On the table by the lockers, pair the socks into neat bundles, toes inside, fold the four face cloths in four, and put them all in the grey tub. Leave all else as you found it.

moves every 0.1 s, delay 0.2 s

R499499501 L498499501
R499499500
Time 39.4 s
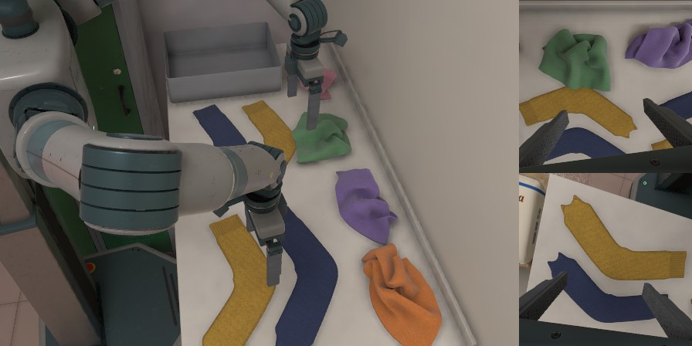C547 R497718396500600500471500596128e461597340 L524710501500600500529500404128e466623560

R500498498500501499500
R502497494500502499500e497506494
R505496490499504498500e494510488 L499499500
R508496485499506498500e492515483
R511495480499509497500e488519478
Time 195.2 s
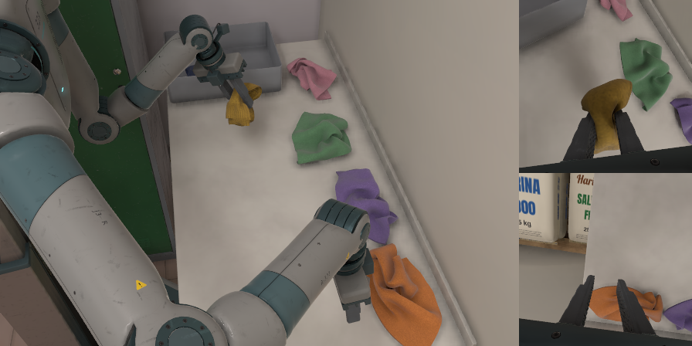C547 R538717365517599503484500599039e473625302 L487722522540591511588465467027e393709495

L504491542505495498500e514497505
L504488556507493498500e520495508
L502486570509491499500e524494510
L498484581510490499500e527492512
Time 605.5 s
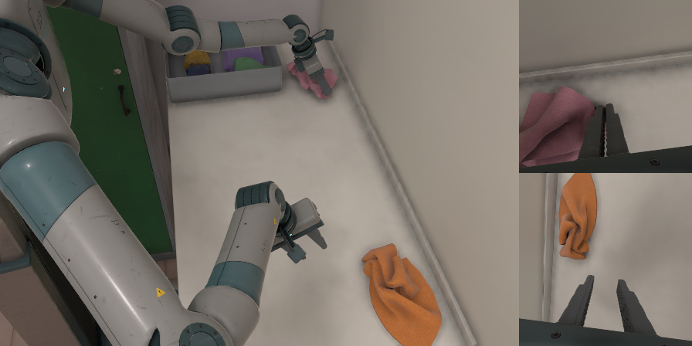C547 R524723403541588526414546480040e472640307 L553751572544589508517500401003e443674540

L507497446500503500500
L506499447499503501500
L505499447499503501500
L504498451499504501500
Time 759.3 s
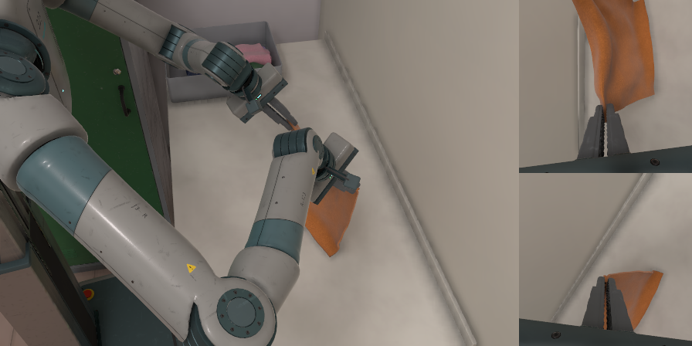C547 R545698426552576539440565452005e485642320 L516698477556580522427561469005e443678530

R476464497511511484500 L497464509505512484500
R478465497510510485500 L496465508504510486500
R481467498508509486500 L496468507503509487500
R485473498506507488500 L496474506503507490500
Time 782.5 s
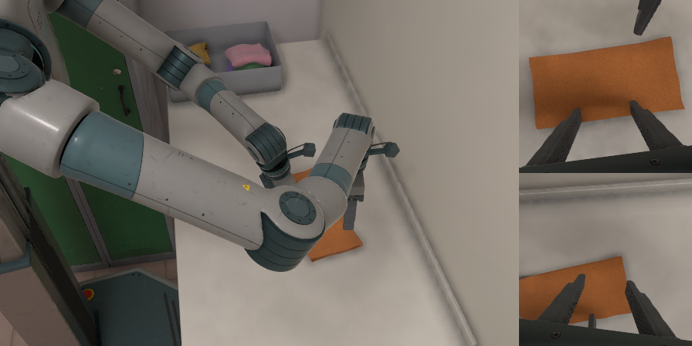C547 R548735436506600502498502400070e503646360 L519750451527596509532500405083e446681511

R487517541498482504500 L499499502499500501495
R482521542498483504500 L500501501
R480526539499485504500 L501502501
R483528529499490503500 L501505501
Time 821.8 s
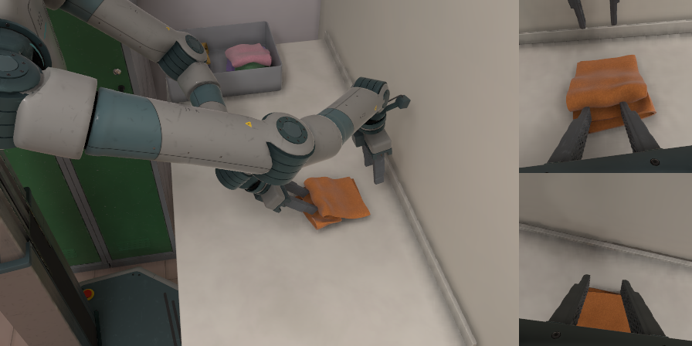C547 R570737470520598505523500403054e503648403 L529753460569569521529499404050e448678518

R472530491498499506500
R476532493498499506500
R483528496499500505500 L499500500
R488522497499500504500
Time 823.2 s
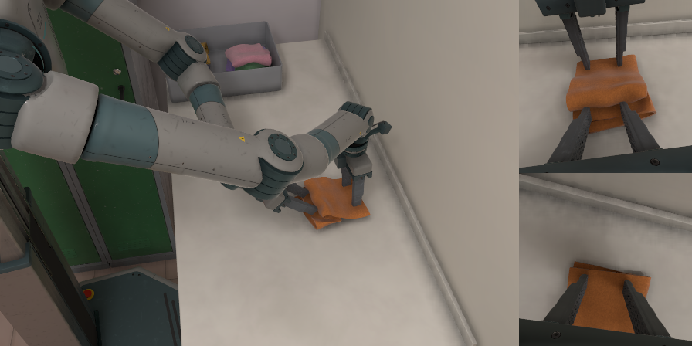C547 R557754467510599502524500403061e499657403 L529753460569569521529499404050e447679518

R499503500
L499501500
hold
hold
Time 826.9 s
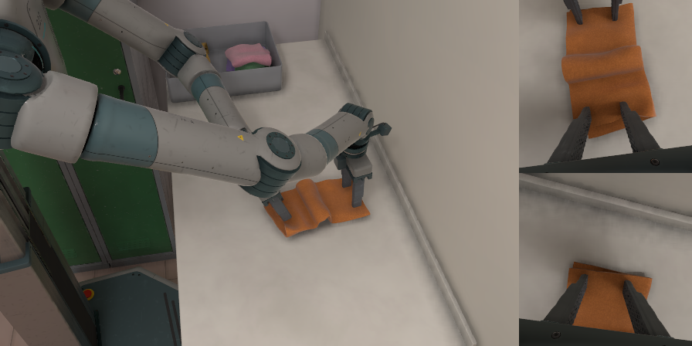C547 R557755467510599502524500403061e498658404 L511753454536593511530500405050e447678521

hold
L499500500
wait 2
L498500500
L495500499
L492500498
L490500497
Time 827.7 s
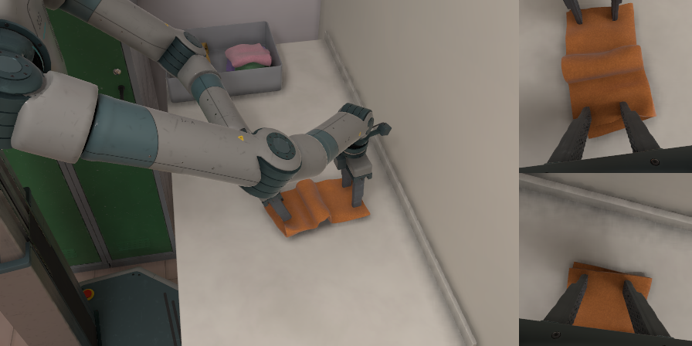C547 R557755467510599502524500403061e498658404 L511753454536593511530500405050e447678521

L488500496
L488500496
L487500496
L488500496
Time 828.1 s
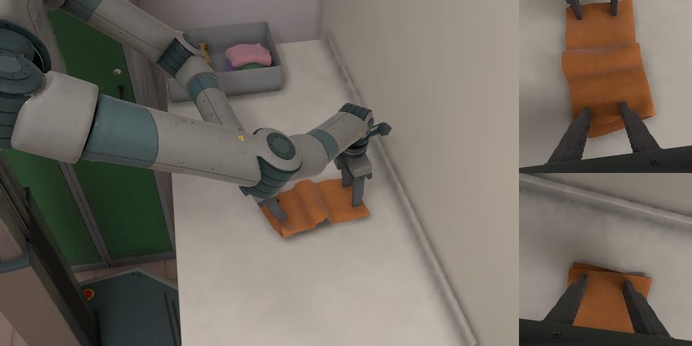C547 R557755467510599502524500403061e498658404 L508754453536593511530500405050e446679521

L488500496
L489500497
L490500498
hold
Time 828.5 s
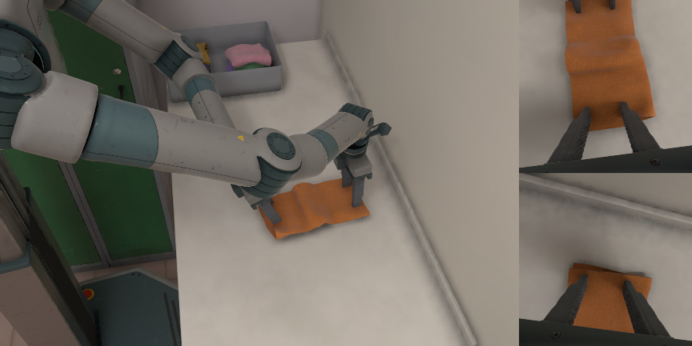C547 R557755467510599503524500403061e498658404 L504754452536593511530500405050e444681521

L496500499
hold
hold
hold
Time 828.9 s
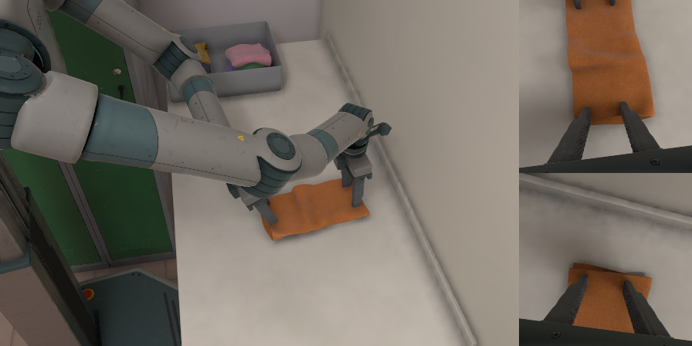C547 R557755467510599503524500403061e498658404 L502754452536593511530500405050e443682521

L503489503501501499497
L509480506501501498495
L520474512501501498500
L530476517501500498500e516481509
L542482521e518478507
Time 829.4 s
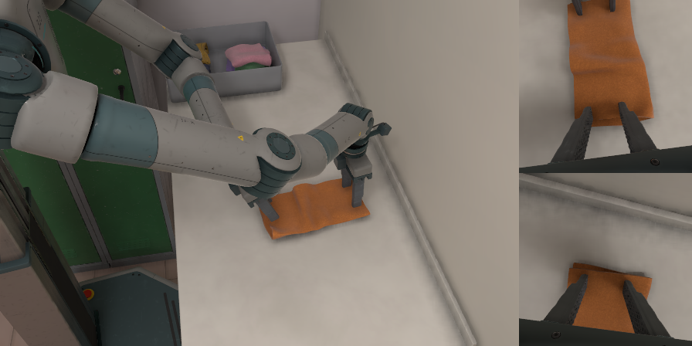C547 R557755467510599503524500403061e498658404 L505749453538592511529500404045e445680523

L550489523e519478503
L555496524e519480498
L556501523
L550508520
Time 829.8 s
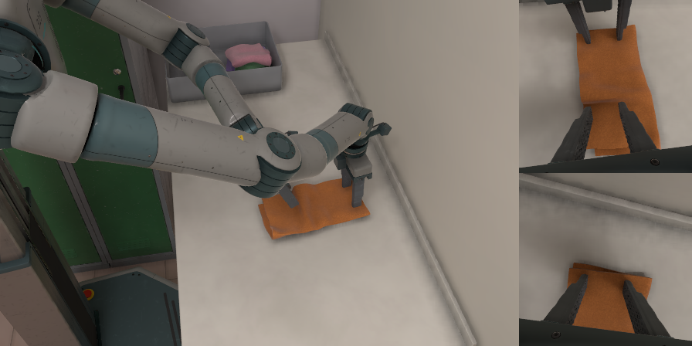C547 R557755467510599502524500403061e498658404 L518745459538592512529500404045e449675524

L541514516
L527519510
L515519506
L506513503
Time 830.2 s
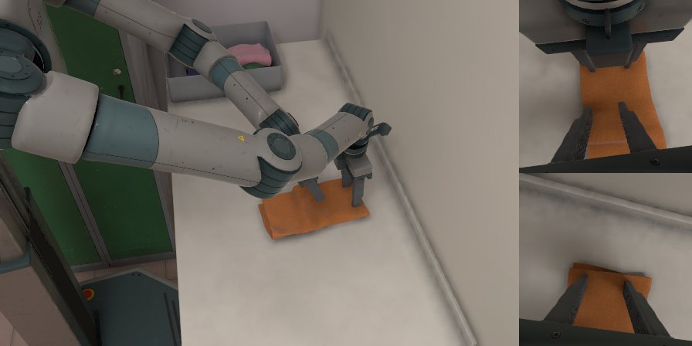C547 R557755467510599503524500403061e498658404 L536749465538592512529501404045e455670520

L502507501
hold
hold
hold
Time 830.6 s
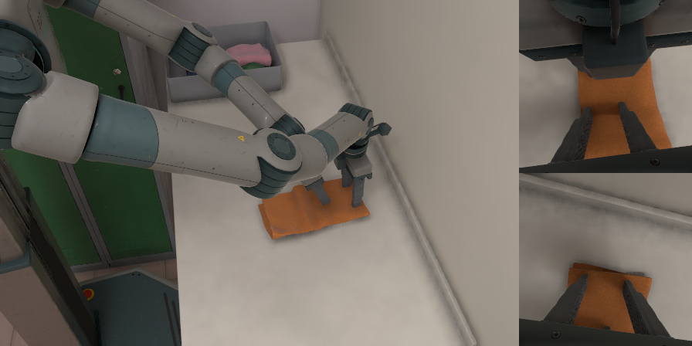C547 R557755467510599503524500403061e498658404 L538753466538592512529500404045e455671518

hold
L491499498
L484499495
L479499493e495504506
L478499492
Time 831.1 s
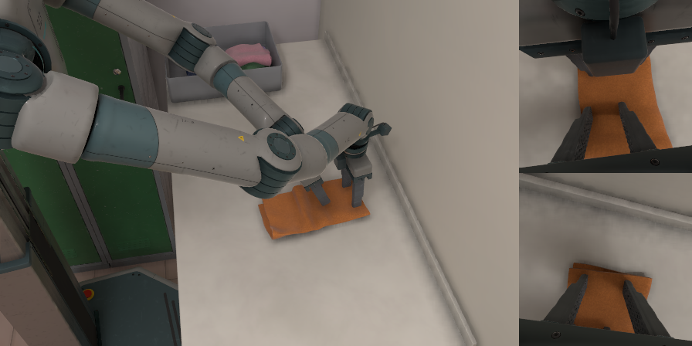C547 R557755467510599503524500403061e498658404 L536753465539591512529500404045e454672519

L477499492
L477500492
L477499492
L477499492
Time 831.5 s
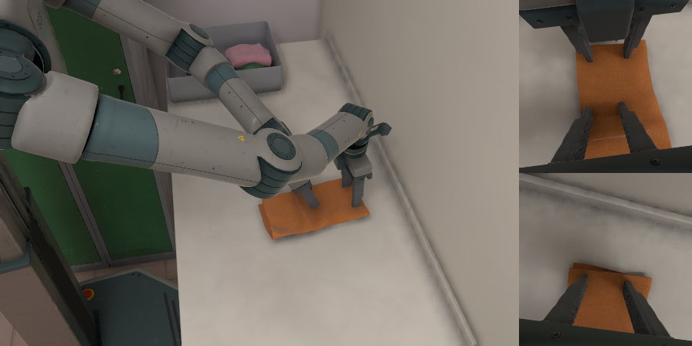C547 R557755467510599503524500403061e498658404 L528753463539591512529500404045e451674521

L477500492
L477500492
L483500494
hold
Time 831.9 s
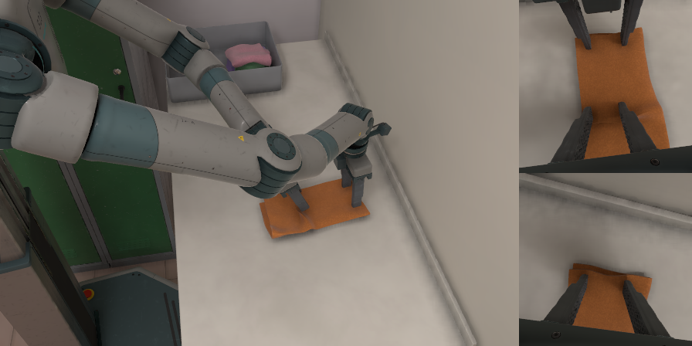C547 R557755467510600502524500403061e498658404 L522753461539591512529500404045e449676522

hold
hold
hold
hold
L493499497e501498501
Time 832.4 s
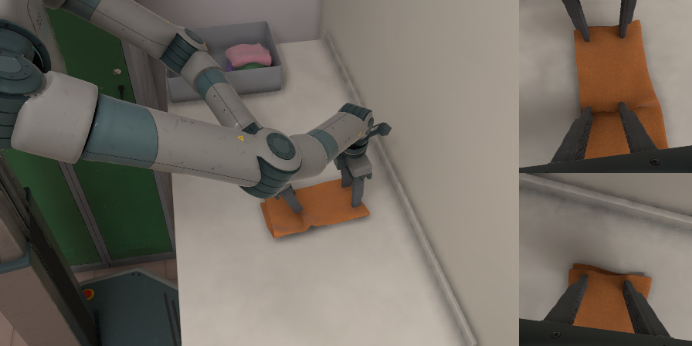C547 R557755467510600502524500403061e498658404 L519753460539591512529500404045e448677522

L486499495
L482499493
L480500493
L480500493
L480499493
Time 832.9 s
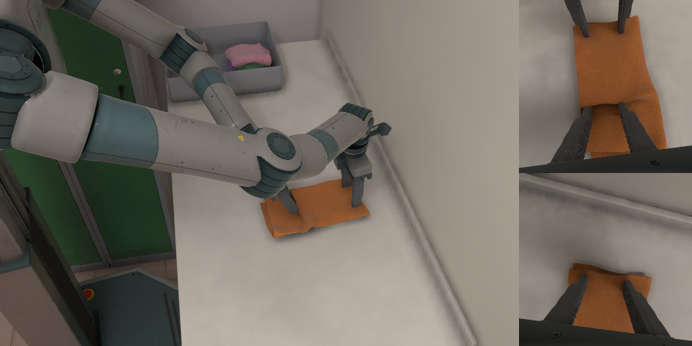C547 R557755467510600502524500403061e498658404 L515753458539591512529500404045e447678523

L480499492
L481499493
L486499494
hold
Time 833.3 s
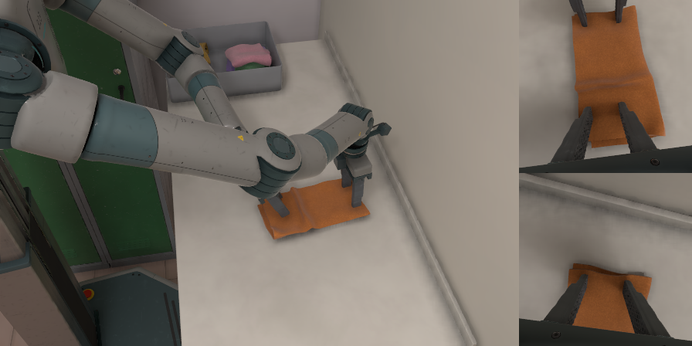C547 R557755467510599502524500403061e498658404 L509753456539591512529500404045e444680523

L497499499
hold
hold
L498496503499500502490
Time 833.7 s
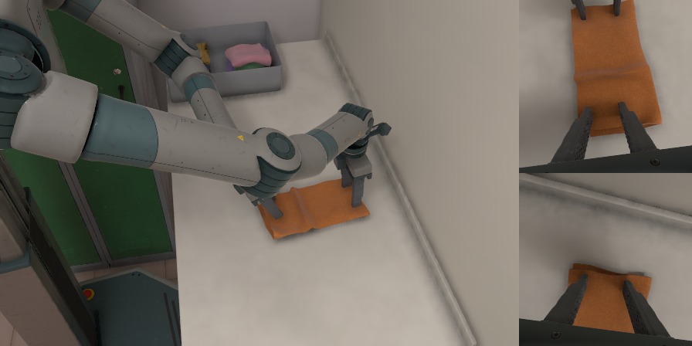C547 R557755467510599502524500403061e498658404 L506753455539591512529500404045e444681523

L496493506499501503490
L493491512498500505490
L491492517498500507471e501491518
L489496522497500508500e499491522
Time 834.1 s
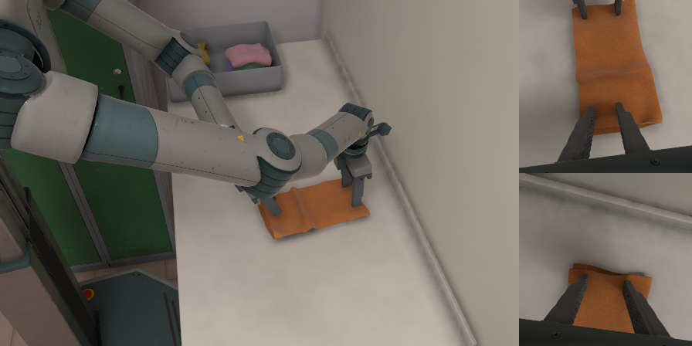C547 R557755467510599503524500403061e498658404 L506752456537592511529500404025e444680524

L489500524497500508495
L490505520498500506500
L493507512499500504500
L496509506
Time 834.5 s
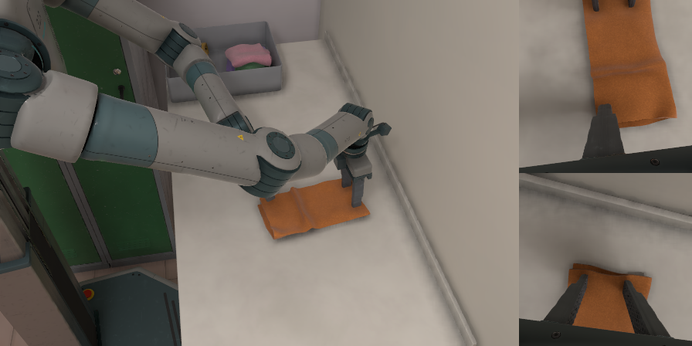C547 R557755467510600502524500403061e498657405 L503751463529595509529500404000e443678531

L498509502
hold
L499503500
L499501500
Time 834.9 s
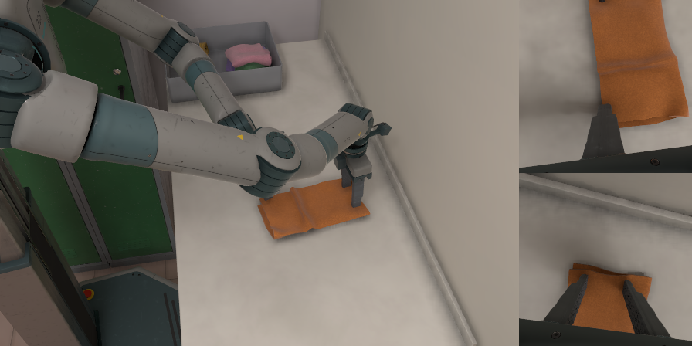C547 R557755467510599502524500403061e498657405 L501754466526596508529500404000e442678533

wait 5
L500500500
hold
hold
hold
hold
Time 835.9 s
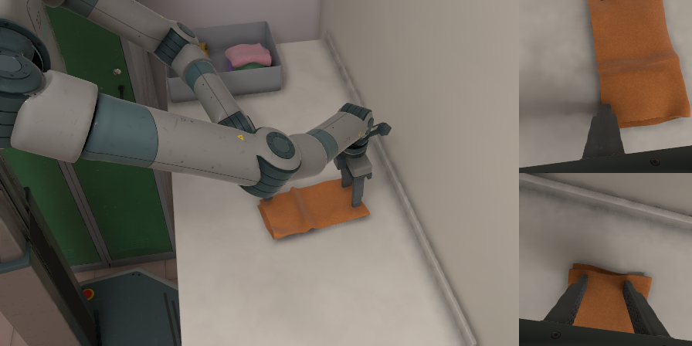C547 R557755467510599502524500403061e498657405 L501754466526596508529500404000e442679533

L500500500
L500501500
hold
L498501499
L496500498
L493501497
L491501496
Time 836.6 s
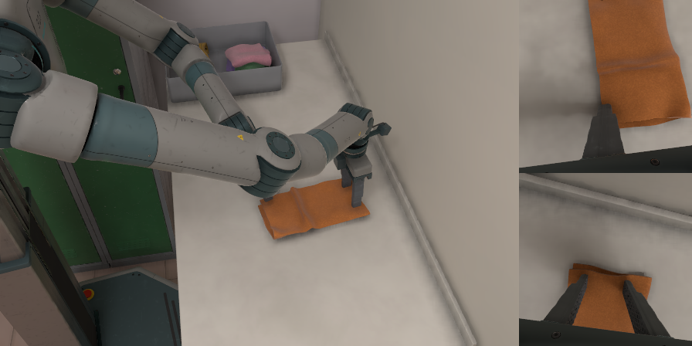C547 R557755467510599502524500403061e498657405 L502755465526596508529500404000e442679533

L490501496
L489501495
L489501495
L489501495
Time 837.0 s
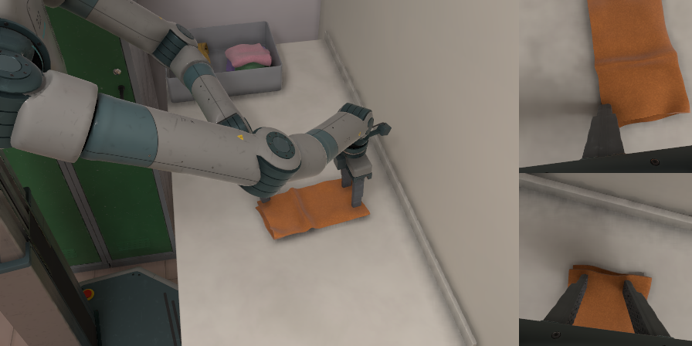C547 R557755467510599502524500403061e498657405 L500755464526596508529500404000e441680532

L491501496
hold
hold
hold
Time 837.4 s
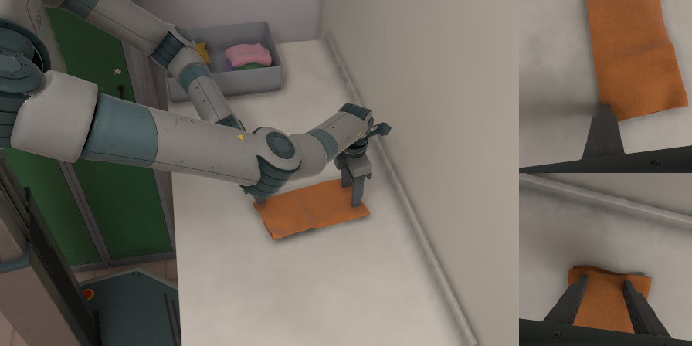C547 R557755467510599502524500403061e498657405 L497755463527596508529500404000e440681532

hold
R497492497500503500500 L500491500501504501510
R495482495500507501500 L504481500502507502523
R491473491499512502500 L510472502503513502500
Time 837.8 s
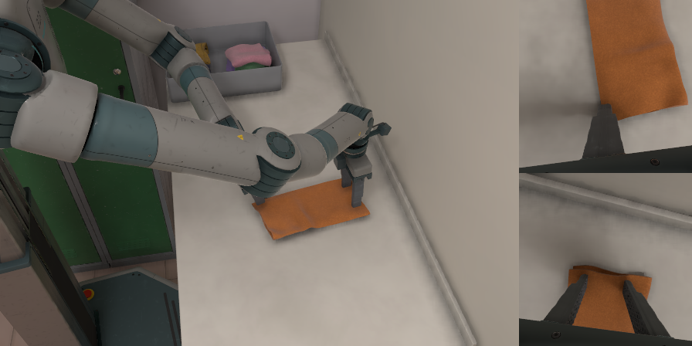C547 R557755467510600502524500403061e498657405 L496755463527596508529500404000e439681532

R488469489500516504500 L514469502503517502508
R486472485500519504500 L516473503503519501500
R485478484500520505500 L517478503502520501508
R484483483500520505500 L518484504501521501500e515476513
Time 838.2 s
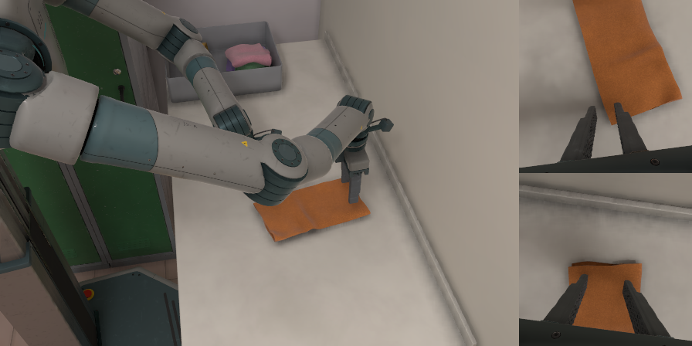C547 R555747464507600501511500401061e500656398 L500747463526596507514504401031e444677534

R484486482500520505500 L518487505499522500507e513477515
R484489482500520505500 L518489505498522500500
R484490482500520505500 L517490505497522500508
R484492483500520504500 L517492504496522500500
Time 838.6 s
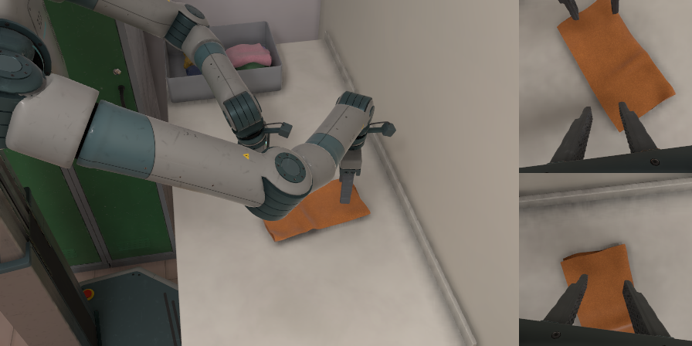C547 R550741459503600500488501401061e502655390 L506741464526596502490505401046e449669537

R485493484500520503500 L516493504496521500506
R486495487501521502500 L515495503497521500500
R487497489501521502500 L515496503498521500500
R488499491500521501500 L514498502498522500500
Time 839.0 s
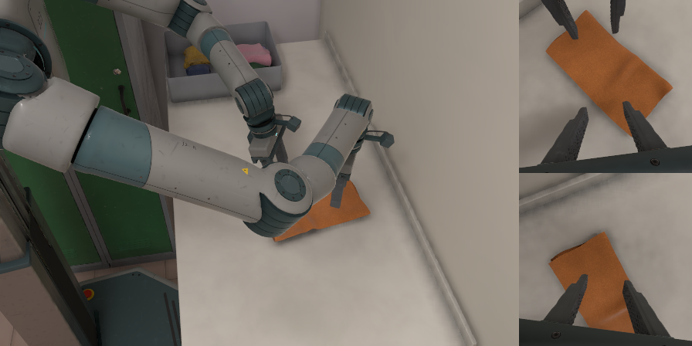C547 R545739453499600501465500406061e501656382 L512739466525596492466501406060e451663543

R489500492500521501503 L514499503499522499500
R489500493500521501500e497504492 L513500503499522499500
R489502493500521500500 L513501503500521499504
R489502495500521500500 L513502502500521500500
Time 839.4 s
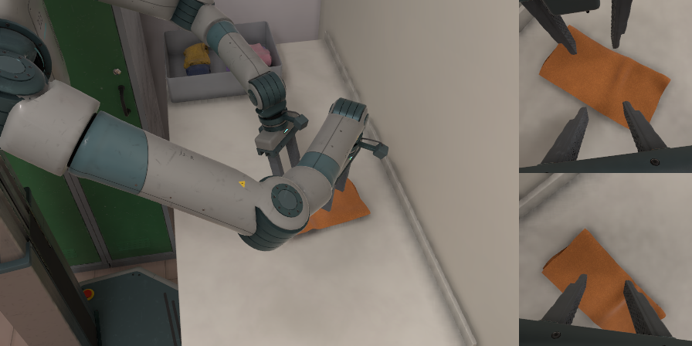C547 R541739450498600502443500418064e499659377 L517739466522596484443499418060e453659545

R490503495500521500500 L512503501500521500500
R491503495500522500500 L511504501500522500500
R491505496500522500503 L511504501500522500500
R492506497500522500500 L511505501500522500500e510493489
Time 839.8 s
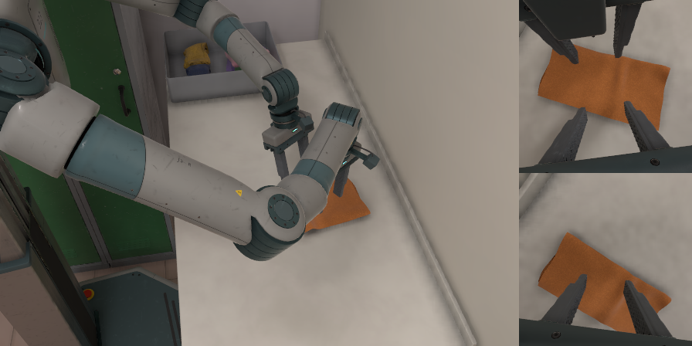C547 R538740449498600503425500434064e498661373 L521740467517596479425499434064e455656544

R492507497500521500500 L511507501499521499503e510495487
R492511498500520500500 L510511500499519499500
R494514499500517500500 L509514500500517499500
R495515500500514500500 L506515500500514500500
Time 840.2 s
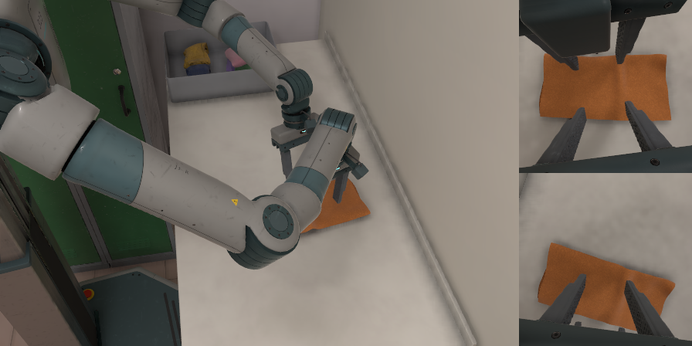C547 R536742448499600503411500455067e495664371 L525742467511596475411499455067e458654541

R496513500500510500500 L504513500500511500500
R497508500500506500500 L502509500
R498504500 L500504500
hold
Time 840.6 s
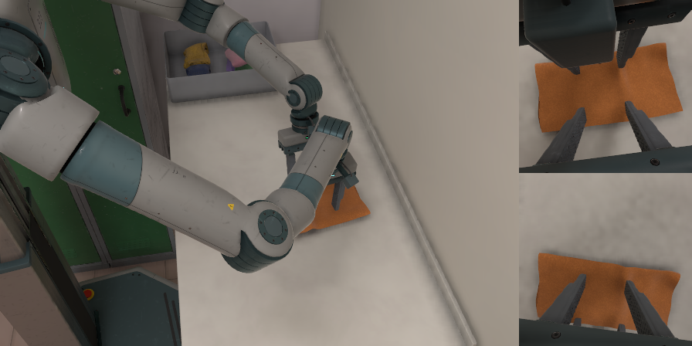C547 R535747447499600503405500469067e493667372 L528747467507596473405499469067e460655536

hold
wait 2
R499502499500498500514 L498502499500498499514
R499506498500496500520 L497505498501496499519
R498510498 L497510498501496499500
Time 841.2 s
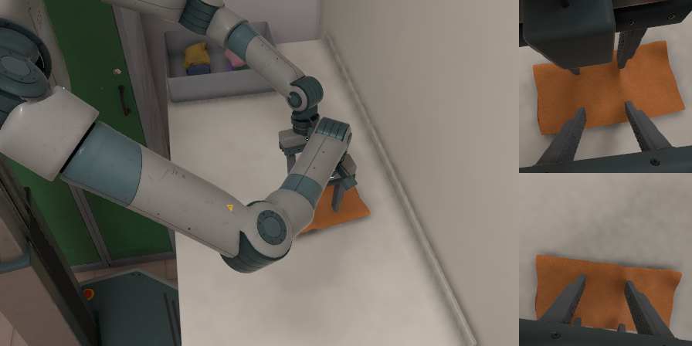C547 R534748447499600503404500471067e493668372 L528748466507596473404499471067e460655535

R498513499 L498512499
R499512500 L498511500
R499510500 L499509501
R499506501
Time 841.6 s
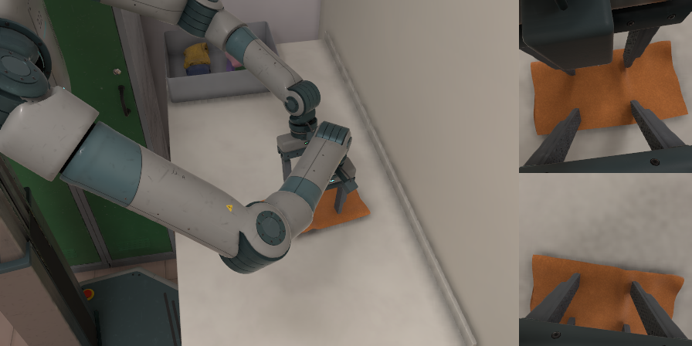C547 R534751447499600503405500467087e492669372 L528751466509596474406500467086e459657534

hold
hold
R499499500
hold
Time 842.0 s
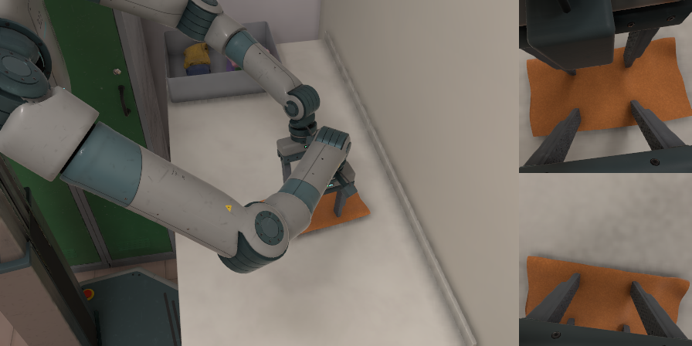C547 R534754447499600503406500467087e491670373 L528753466509596474406500467086e459658533

hold
hold
L498499500
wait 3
R499500500 L498500500
R499502500 L498501500
R499503500 L499502500
R499504500
L499501500
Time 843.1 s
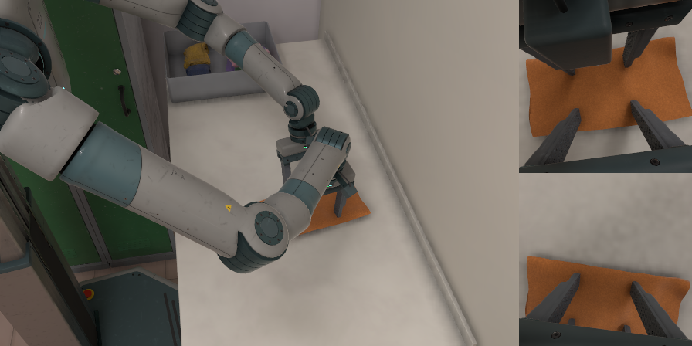C547 R534754447499600503406500467087e491670373 L527754466509596474406500467086e458658533

R499503500500499500492 L499501499500500500492
R499502500
L499501500
R498502500500500499497 L499502500
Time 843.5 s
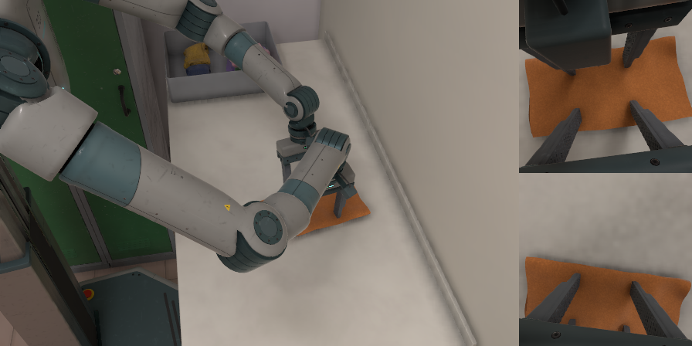C547 R534755447499600503406500467079e491670374 L527754466509596474406500467078e459659532

hold
hold
R499503500500500500492 L499501499500500500490
hold
